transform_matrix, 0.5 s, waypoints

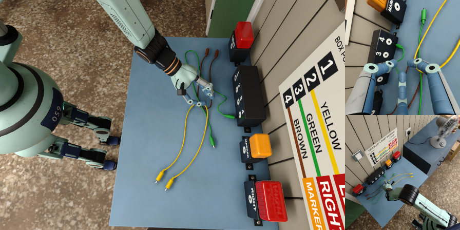R 612 51 55, 75 -32 -58, -54 23 -81, 26, tips 0 -21 147, 18 10 147, -18 10 147. Base. Camera 503 -265 628, -1 39 -92, 100 4 0
matrix: -0.387 -0.535 0.751 0.612 -0.922 0.225 -0.315 0.051 -0.001 -0.814 -0.581 0.055; gripper: 0.026; thumb: 0.000 -0.021 0.147; index: 0.018 0.010 0.147; middle: -0.018 0.010 0.147
base: 0.000 0.000 0.000

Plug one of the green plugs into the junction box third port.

matrix: -0.188 -0.623 0.760 0.648 -0.982 0.115 -0.149 0.015 0.005 -0.774 -0.633 0.052; index: 0.019 0.011 0.147; middle: -0.019 0.011 0.147
